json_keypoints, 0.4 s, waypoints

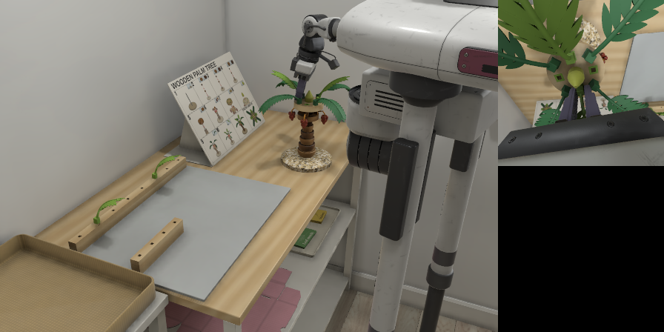R 709 -402 226, 18 7 -98, -40 92 -1, 14. Base. Camera -159 865 774, 57 -68 -46, -76 -64 -1
{"arm": {"points": [687.2, -410.0, 343.8, 716.0, -417.5, 226.3, 702.5, -386.1, 226.0]}, "base": [0.0, 0.0, 0.000]}

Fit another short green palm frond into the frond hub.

{"arm": {"points": [684.5, -410.6, 357.8, 713.4, -418.2, 240.3, 699.5, -386.1, 240.0]}}
